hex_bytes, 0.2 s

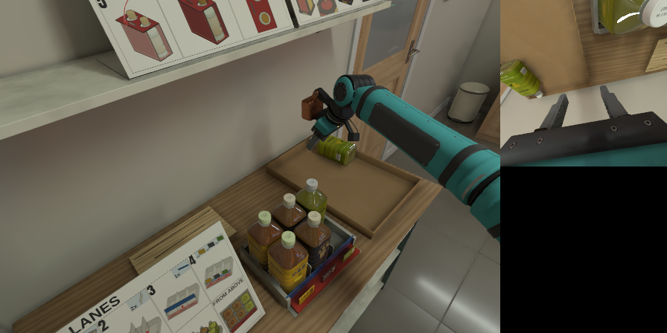R 187 504 730, -29 90 32, -75 0 -67, 60. Camera 769, -4 63 78, 100 7 0

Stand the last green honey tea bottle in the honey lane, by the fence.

67F5C98B77FD7DB7C673C
